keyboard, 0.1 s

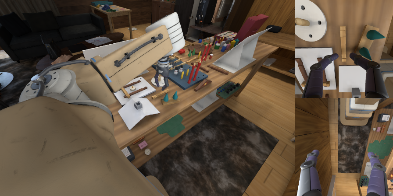R 379 232 -34, 0 100 0, -57 0 82, 126, tips 0 -74 146, 0 74 147. L 79 457 553, -1 100 0, 57 0 -82, 29, tips 0 23 146, 0 -22 146. Base. Head 55 45. Camera 536, 0 71 70, 100 0 0

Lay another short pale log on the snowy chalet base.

B 2 0 0.0
